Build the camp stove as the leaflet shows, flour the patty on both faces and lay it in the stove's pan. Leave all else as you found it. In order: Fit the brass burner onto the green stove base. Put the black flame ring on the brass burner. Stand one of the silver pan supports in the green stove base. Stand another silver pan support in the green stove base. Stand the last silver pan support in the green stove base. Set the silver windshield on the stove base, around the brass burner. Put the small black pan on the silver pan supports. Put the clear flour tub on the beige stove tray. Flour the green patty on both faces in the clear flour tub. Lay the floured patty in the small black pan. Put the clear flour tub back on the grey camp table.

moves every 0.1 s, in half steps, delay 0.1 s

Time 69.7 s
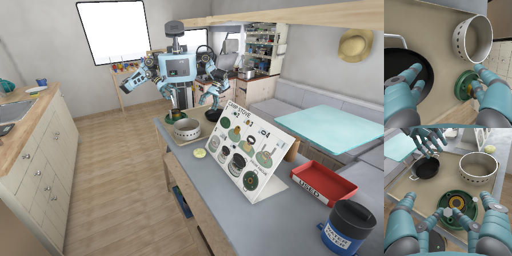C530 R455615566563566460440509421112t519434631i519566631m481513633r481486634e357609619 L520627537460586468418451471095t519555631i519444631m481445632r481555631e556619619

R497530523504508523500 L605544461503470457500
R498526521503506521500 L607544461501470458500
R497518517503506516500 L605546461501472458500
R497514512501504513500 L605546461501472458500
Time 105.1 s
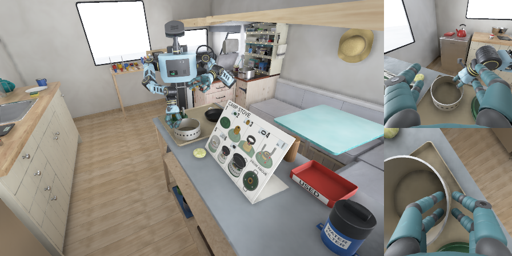C530 R462645508505592461401510511011t519486631i519514632m481513631r481485631e413597591 L502589526434526429427499568099t519557631i519442631m481443631r481558631e569612624

Rt500506500i500494500m500494500r500506500
Rt500506500i500494500m500494500r500506500
Rt500501499m500499499r500506499
Rt500512493i500482490m500482490r500517491
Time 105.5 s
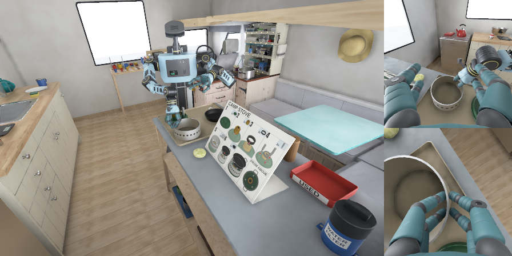C530 R462645508505592461401510511000t519492632i519508632m481509632r481491632e413597591 L502589526434526429427499568099t519557631i519442631m481443631r481558631e569612624

Rt500523485i500467476m500466476r500532478
Rt500527482i500462469m500462470r500536471
Rt500522487i500469477m500468478r500530479
Ri500469478
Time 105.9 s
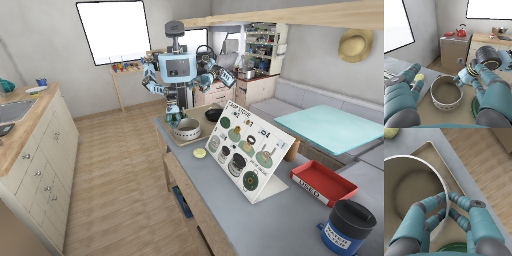C530 R462645508505592462401510511000t518494630i519506631m481506631r481494631e413597591 L502589526434526429427499568099t519557631i519442631m481443631r481558631e569612624

Rm500469479
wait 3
R497474503498500496500
R496450506499500494500
R491420515499498494500t501522487i500467476m500467477r500531477
R484402529500496496500t501525484i500464471m500464472r500535472
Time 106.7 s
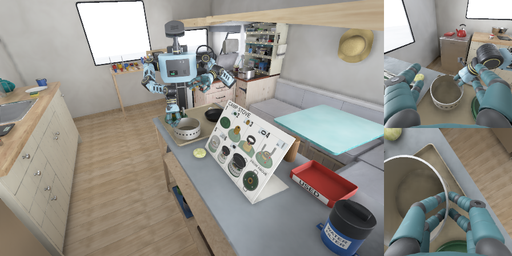C530 R462642508506592461401512511000t518494630i519506631m481507631r481494631e412596591 L502589526434526429427499568099t519557631i519442631m481443631r481558631e569612624

R475390551499492498500t500527481i500461466m500461468r500538468
R464392571500488500500t500529480i500460464m500460466r500539466
R451410592500484500500e409506508
R442434610502482499500e401518518
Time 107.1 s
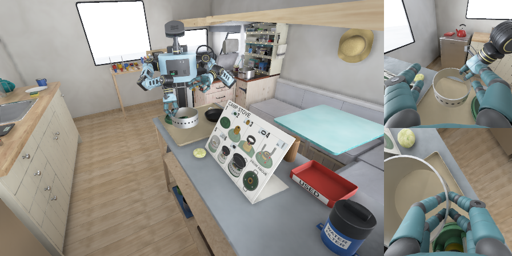C530 R459625515509592461401513507000t518494630i519506631m481506631r481494631e402595590 L502589526434525429427499568099t519557631i519442631m481443631r481558631e569612624

R436462621502480499500e395526530
R435482628503480501500e397532540
R435494628503480501500e400530547
R438500625503480501500
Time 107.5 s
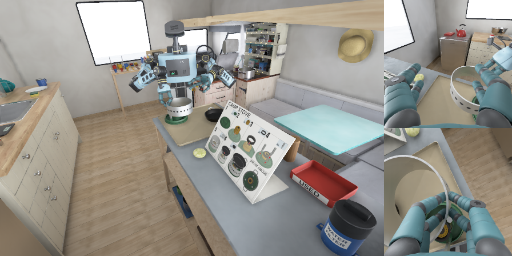C530 R449617533514591461401513496000t518494630i519506631m481506630r481494631e385599595 L501589526434525429427499568099t519557631i519442631m481443631r481558631e569612625

R446500605503482501500
R458500582504486500500
R475500551
hold
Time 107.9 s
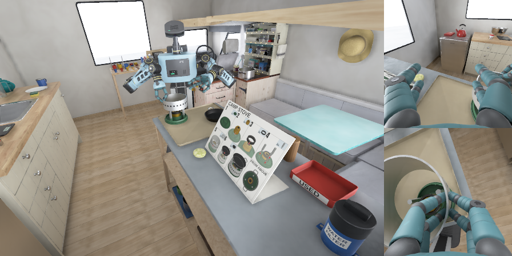C530 R440617551517591463402513486000t518494630i519506631m481506630r481494631e371603603 L501589526434526429427500568099t519557631i519442631m481443631r481558631e569612625

hold
R500500504
hold
hold
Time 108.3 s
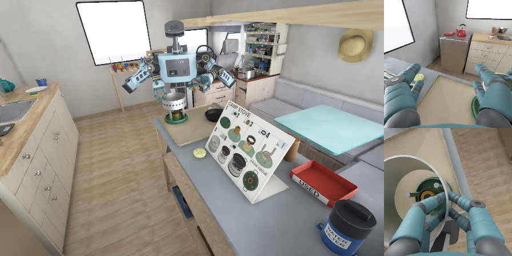C530 R439617554518592465402513485000t518494630i519506631m481506630r481494631e369603604 L501589526434526429427499568099t519557631i519442631m481443631r481558631e569612624

hold
hold
hold
Rt501528481
hold
R501498502
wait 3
R501520502
R502542504498500501500
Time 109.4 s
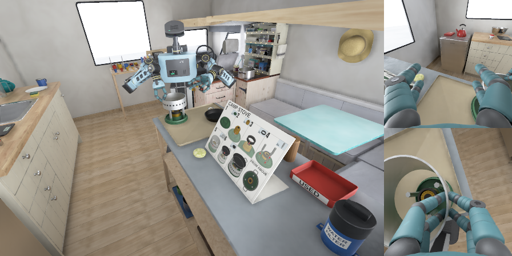C530 R439617554518592465402513485000t518494630i519506631m481506630r481494631e370603604 L501589526434526429427500568099t519557631i519442631m481443631r481558631e569612624

R500568504
R500580504
R499582503500500500500
R499578503
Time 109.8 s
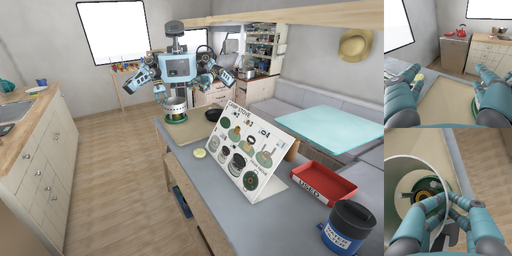C530 R440626554517592464402512485000t518494630i519506631m481506630r481494631e368607607 L501589526434526429427500568099t519557631i519442631m481443631r481558631e569612624

R499564503e490516518
R499550503
R499538503
R499530503
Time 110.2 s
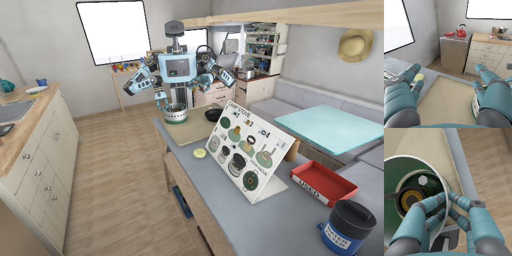C530 R440638554517592465402512485000t518494630i519506631m481506630r481494631e367610610 L501589526434526429427500568099t519557631i519442631m481443631r481558631e569612624

R499520503
hold
hold
hold
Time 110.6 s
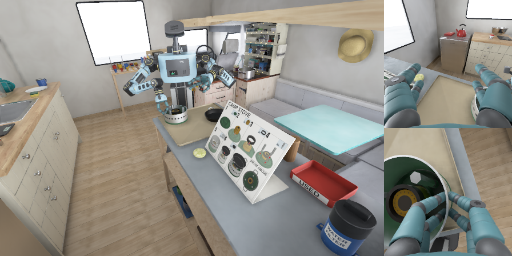C530 R440642554517592465402512485000t518494630i519506631m481506630r481494631e367612611 L501589526434526429427500568099t519557631i519442631m481443631r481558631e569612624

Rt500522487i500467475m500468477r500532476
Rt500508496i500487493m500488494r500512493
Rt500499500i500501500m500501500r500499500
Rt500497500i500503500m500503500r500497500
Rt500495500i500505500m500505500r500495500
Rt500489500i500512500m500511500r500490500
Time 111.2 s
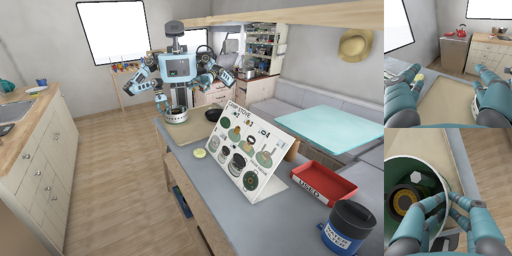C530 R440642554517592464402512485000t518491631i519508631m481508631r481491631e367612611 L501589526434526429427500568099t519557631i519442631m481443631r481558631e569612624

Rr500490500
Rt500494500i500507500m500507500r500493500
Rm500502500r500497500
hold
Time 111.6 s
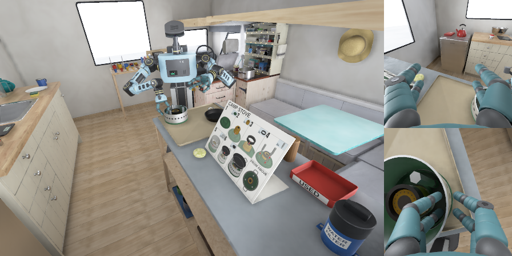C530 R440643554517592465402512485020t518481631i519518631m481518631r481482631e367612611 L501589526434526429427500568099t519557631i519442631m481443631r481558631e569612624

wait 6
R499474503
R499446503
R501414502498498501500
R505402502497494503500
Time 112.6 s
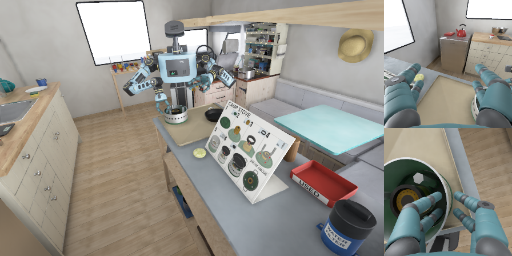C530 R440639554517592465402512485021t518482631i519518631m481518631r481482631e367611611 L501589526434526429427500568099t519557631i519442631m481443631r481558631e569612624

R520422504494482505500
R532454508488470508500
R541482508484460509500
R545494508481456511500
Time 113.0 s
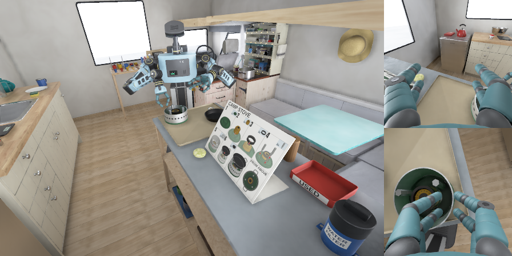C530 R442626555518591463403509477021t518482631i519518631m481518631r481482631e369607606 L501589526434526429427500568099t519557631i519442631m481443631r481558631e569612624

R545498508482454513500e514494487
R545500508482454513500e511488486
R545498508481454511500e512492488
R545500508481456511500e513494490
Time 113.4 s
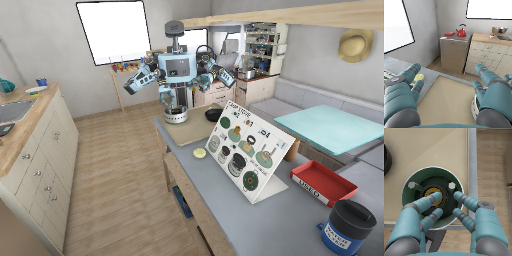C530 R450625555521588459412499452021t518482631i519518631m481518631r481482631e372606604 L501589526434526429427500568099t519557631i519442631m481443631r481558631e569612624

R545498508483456510500
R546500510483454510500
R546500510483454510500
R545500508481454511500
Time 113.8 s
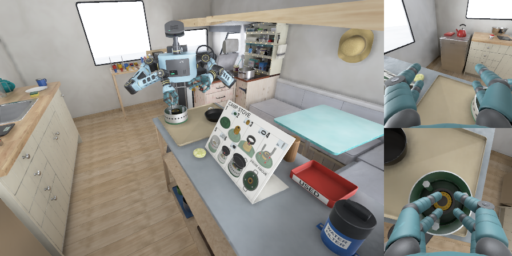C530 R458625556527586456428487432021t518482631i519518631m481518631r481482631e374605602 L501589526434526429427500568099t519557631i519442631m481443631r481558631e569612624

R545498508481456511500
R543498509481454511500
R543500509481454511500
R543500509481454511500
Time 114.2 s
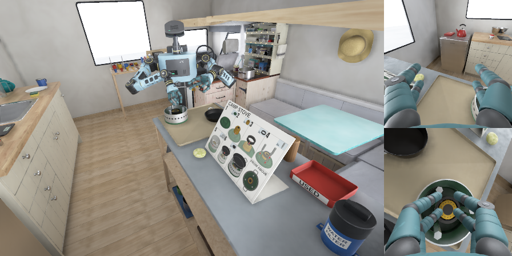C530 R466625557533583454449475417021t518482631i519518631m481518631r481482631e377604600 L501589526434526429427500568099t519557631i519442631m481443631r481558631e569612624

R545498508483456510500
R545498508483456510500
R545498508483454510500
R545500508481454511500e518486486
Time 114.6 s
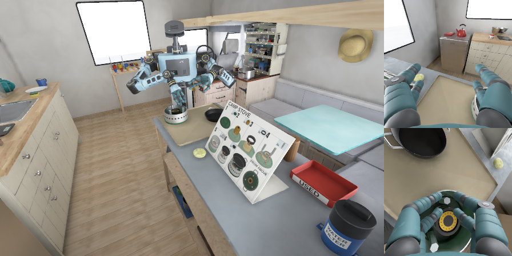C530 R474625558539580455474463411021t518482631i519518631m481518631r481482631e380603598 L501589526434526429427500568099t519557631i519442631m481443631r481558631e569612624

R545498508481454511500
R545500508481456511500
R544500506483456510500
R545502508483454510500
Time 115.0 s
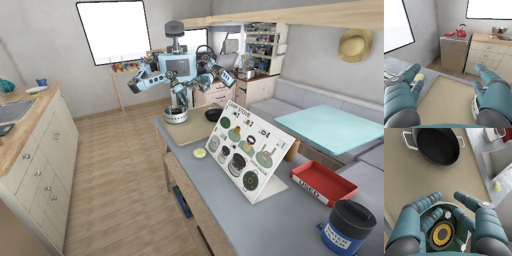C530 R482626559545579458501452412021t518482631i519518631m481518631r481482631e384601596 L501589526434526429427500568099t519557631i519442631m481443631r481558631e569612624

R543506507481454511500
R543510509481454511500
R545514508481456511500
R545520508483456510500
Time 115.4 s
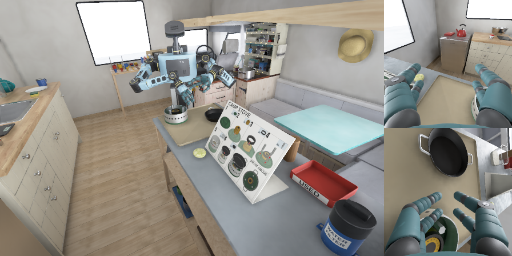C530 R490627560551578462527444421021t518482631i519518631m481518631r481482631e388599594 L502589526434526429427500568099t519557631i519442631m481443631r481558631e569612624

R545526508483456510500
R545530508481454511500
R544534506481454511500
R543536507481454511500
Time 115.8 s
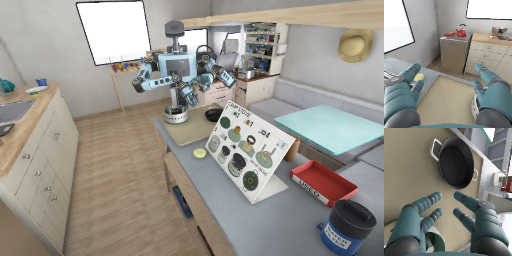C530 R498631561554578468549440437021t518482631i519518631m481518631r481482631e393599592 L502589526434526429427499568099t519557631i519442631m481443631r481558631e569612624

R543536507483456510500e535496495
R541534508483458510500e537492494
R534528507484464509500
R527522506487472506500
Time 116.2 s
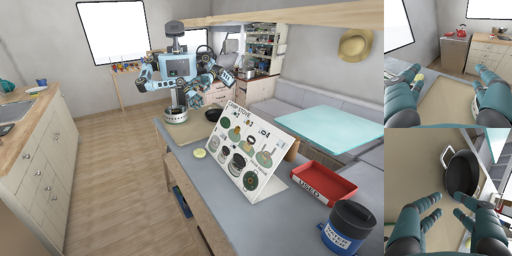C530 R506637562557578474567438459021t518482631i519518631m481518631r481482631e399599591 L502589526434526429427499568099t519557631i519442631m481443631r481558631e569612624

R515514504493484503500
hold
hold
hold
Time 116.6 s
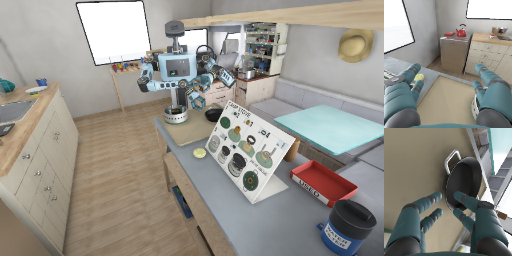C530 R509640563557579477573438471021t518482631i519518631m481518631r481482631e403598591 L502589526434526429427499568099t519557631i519442631m481443631r481558631e569612624

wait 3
R504514500
R513530499
R520544495
R525548493
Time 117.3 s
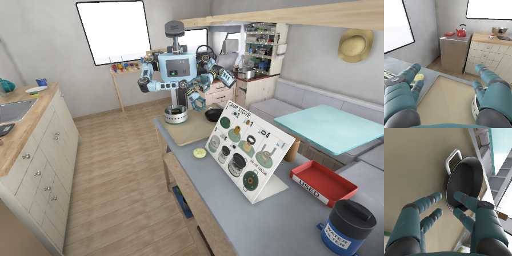C530 R510642563557579477573438471021t518482631i519518631m481518631r481482631e404599591 L502589526434526429427499568099t519557631i519442631m481443631r481558631e569612624

R525544493500500500500
R524536494
R515522495
hold
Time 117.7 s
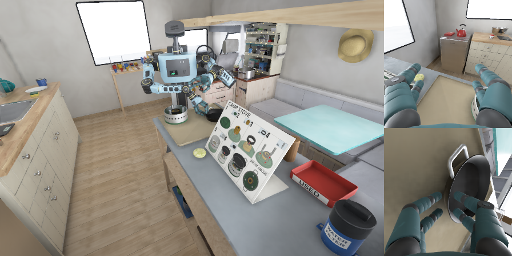C530 R515650561557579478573439471021t518482631i519518631m481518631r481482631e409602593 L502589526434526429427499568099t519557631i519442631m481443631r481558631e569612624

hold
hold
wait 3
Rt500504500i500495500m500495500r500505500
hold
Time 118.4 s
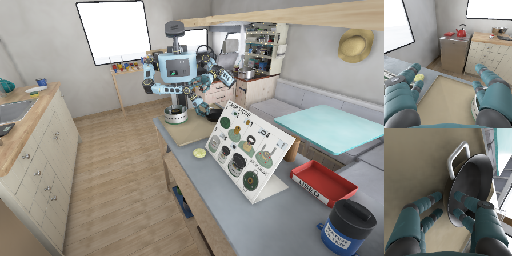C530 R516652561557579478573439471020t518482631i519518631m481518631r481482631e410603593 L502589526434526429427499568099t519557631i519442631m481443631r481558631e569612624

Ri500495500r500505500
Rt500504500i500495500m500495500r500505500
Rt500504500i500495500m500495500r500505500
Rt500504500i500495500r500505500
Rt500504500i500495500m500495500r500505500
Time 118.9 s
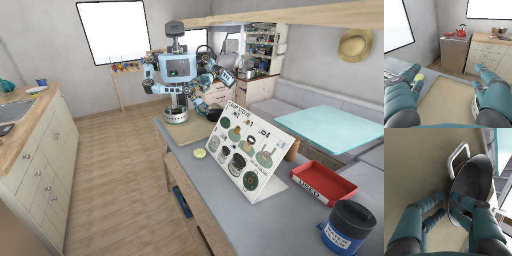C530 R516651561557579478573439471008t518487631i519511631m481511631r481488631e410603593 L502589526434526429427499568099t519557631i519442631m481443631r481558631e569612624

Rt500504500i500495500m500495500r500505500
Rt500502500i500495500m500498500r500501500
Rt500510495i500483491m500483491r500517491
Rt500521487i500469477m500468477r500533477
Rt500528480i500460464m500459464r500541464
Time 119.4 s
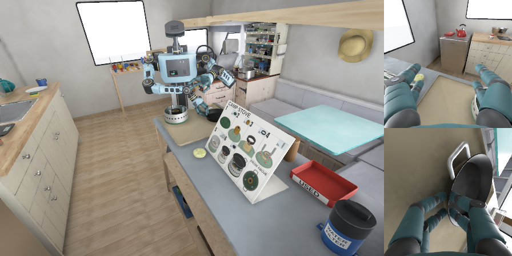C530 R516652561557579478573439471000t518491630i519506631m481507631r481492631e410603593 L502589526434526429427499568099t519557631i519442631m481443631r481558631e569612624

Rt500527482i500462466m500461466r500540466
Rt500525483m500461466
Ri500462466r500538468
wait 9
R497496503
hold
hold
R495486502496500491500
R495476502494500483500
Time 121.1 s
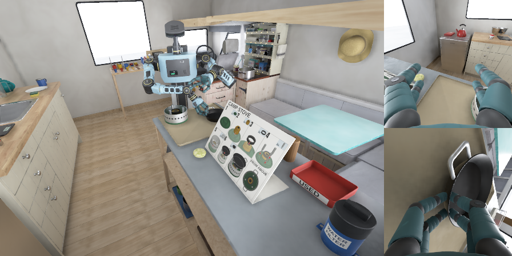C530 R516652561557579478574439471000t518493629i519505630m481507630r481494630e411603593 L502589526434526429427499568099t519557631i519442631m481443631r481558631e569612624

R495462502491500475500
R490446502490500474500t500524485i500461465m500460465
R475422503492498477500
R452404502t500523486i500460464m500459463e434468490
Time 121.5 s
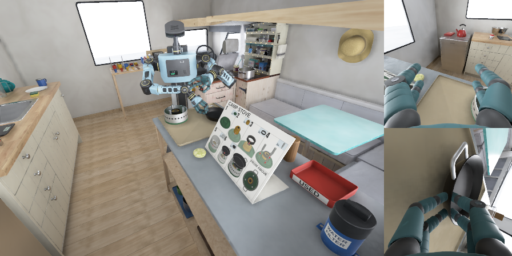C530 R515647561565572475567431474000t518494628i519506631m481507631r481494630e405604593 L502589526434526429427499568099t519557631i519442631m481443631r481558631e569612624

R428396502497496493500
R409396502498494496500
R393410500499492498500
R382426501499492498500
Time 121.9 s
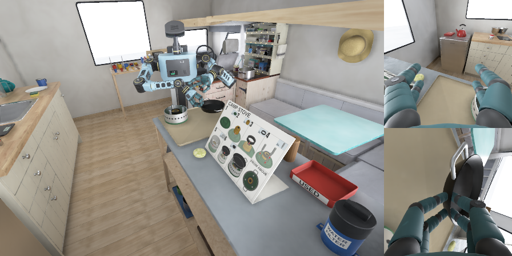C530 R506631561569568474564427476000t518494628i519506631m481507631r481494630e393598592 L502589526434525429427499568099t519557631i519442631m481443631r481558631e569612624

R371448501499492498500
R364468500499492498500
R359484500499492498500
R358492500501492497500
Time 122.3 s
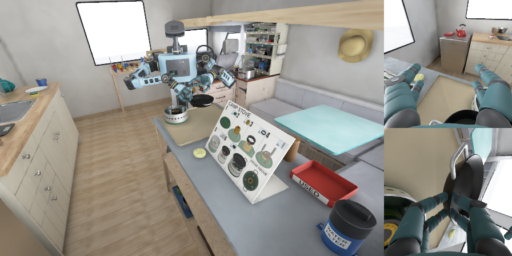C530 R485621561570568477565427479000t518494628i519506631m481507631r481494630e374593597 L502589526434525429427499568099t519557631i519442631m481443631r481558631e569612624

R358496500501492497500e397482577
R358498502499492498500
R362498501499492498500
R368498500499492498500
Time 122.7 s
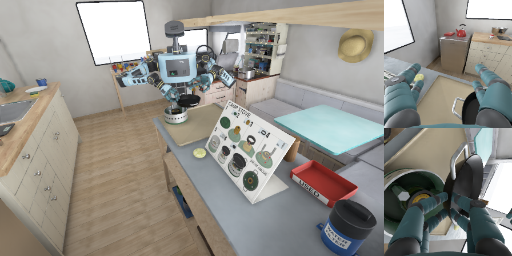C530 R462620561571568481565426482000t518494628i519506631m481507631r481494630e356591610 L501589526434526429427499568099t519557631i519442631m481443631r481558631e569612624

R391498501499492498500
R415496501t500522487i500460463m500459462r500538469
R448496501
hold
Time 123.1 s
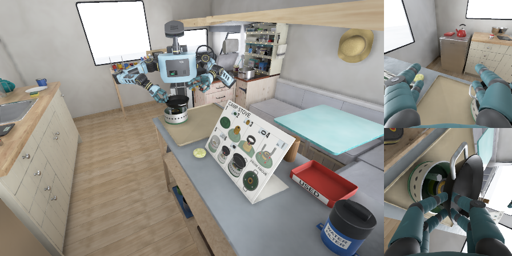C530 R442620561572568483566426485000t518494628i519506631m481507631r481494630e347588622 L501589526434526429427500568099t519557631i519442631m481443631r481558631e569612624

R492498501
hold
hold
hold
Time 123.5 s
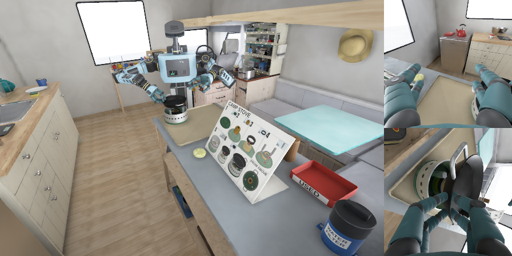C530 R439621560571568484566427485000t518493628i519506631m481507631r481494630e345588624 L501589526434526429427500568099t519557631i519442631m481443631r481558631e569612624

R499496503500500496500
hold
hold
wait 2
Rt500521488i500460462m500459461
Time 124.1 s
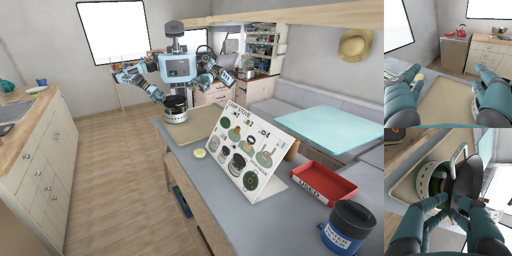C530 R439620560572567484566426484000t518493629i519506631m481507631r481494630e345588624 L501589526434526429427500568099t519557631i519442631m481443631r481558631e569612624

R502498504
R503498503
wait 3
R499516503497498499500
R499534503495498498500
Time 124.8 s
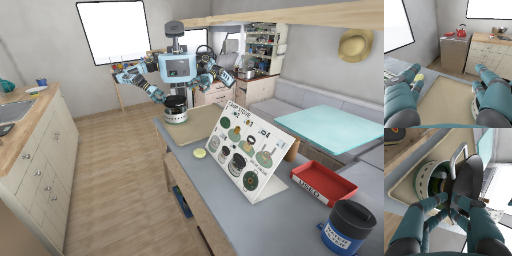C530 R440621560572567484566426484000t518493629i519506631m481507631r481494630e346588623 L501589526434526429427500568099t519557631i519442631m481443631r481558631e569612624

R498542505
R498538505
R500524504
Rm500458459r500537470
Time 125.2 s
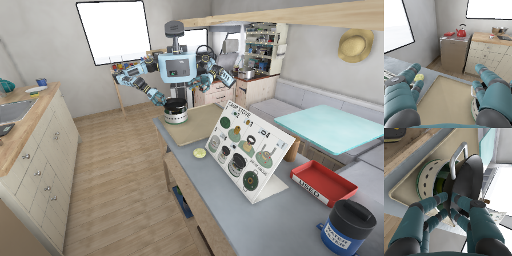C530 R439627561572567483566426487000t518493629i519506631m481507631r481494630e345590624 L501589526434526429427500568099t519557631i519442631m481443631r481558631e569612624

hold
hold
R501500502498500501500t500516492i500466473m500465472r500530479
Rt500506498i500487493m500486493r500511495
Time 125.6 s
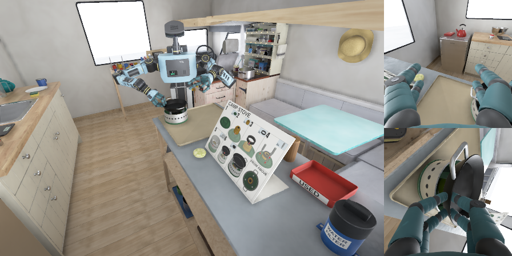C530 R439628561572567483566426486000t518493629i519506631m481507631r481494630e345590624 L501589526434526429427500568099t519557631i519442631m481443631r481558631e569612624

Rt500499500i500501500m500501500r500499500
R501500502500500500500t500497500i500503500m500503500r500497500
Rt500495500i500504500m500504500r500495500
Rt500489501i500510499m500509499r500490500
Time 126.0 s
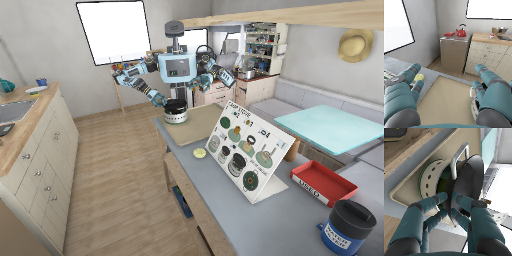C530 R439628561572567483566426487002t518491629i519509631m481510632r481492630e346590624 L501589526434526429427500568099t519557631i519442631m481443631r481558631e569612624

Rt500489502i500511499m500509499r500489501
Rt500495502i500507500m500506500r500493501
Rt500499501
R499498503
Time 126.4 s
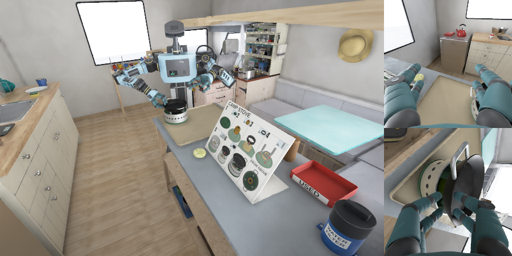C530 R440629561572567483566426487021t518482631i519519631m481518631r481482631e346590624 L501589526434526429427500568099t519557631i519442631m481443631r481558631e569612624

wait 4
R485484505 L519506513502496499500t500488500i500511500m500512500r500489500
R468464508 L544514524504494500500
R457436511503504497500 L574524539508488499500t500488500i500511500m500511500r500489500
R457420511506506495500 L597532551511484500500t500488500i500511500m500511500r500489500
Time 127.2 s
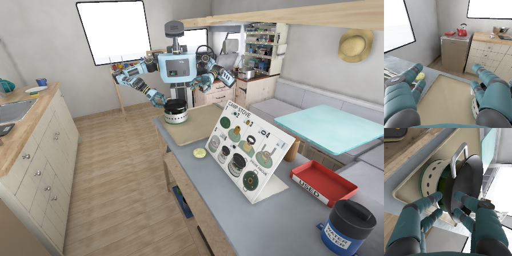C530 R437626561572567483566426487020t518482631i519519631m481519631r481482631e344589626 L504590527435526428426499567084t519549631i519449631m481450631r481551632e571612627

R472434502513516490500 L611538557513482499500t500488500i500511500m500512500r500489500
R488458492520524487500 L617540561513482499500t500488500i500511500m500512500r500489500
R497480484525532482500 L619542560513482499500t500488500i500511500m500512500r500489500
R503488481527534481500e498492501 L618540559512482497500t500488500i500512500m500512500r500489500
